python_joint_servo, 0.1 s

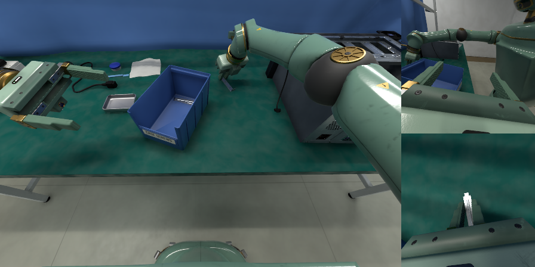R joints 110 4 -111 31 -90 63 -14, 809 -108 15, 40 17 -90, 38 -92 -1, 17. L joints 40 54 -2 113 -66 94 -92, 452 212 212, -12 -99 -7, -99 13 -11, 110. Torso joints 130. Camera 242 -1 397, 56 -1 -83, -1 -100 0
right.servo_j([1.928, 0.075, -1.940, 0.538, -1.562, 1.103, -0.250])
right.gripper.move(0.017)
left.servo_j([0.700, 0.946, -0.037, 1.977, -1.152, 1.633, -1.608])
left.gripper.move(0.110)
torso.move(0.130)

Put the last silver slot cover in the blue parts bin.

right.servo_j([1.927, 0.073, -1.941, 0.540, -1.564, 1.101, -0.245])
right.gripper.move(0.000)
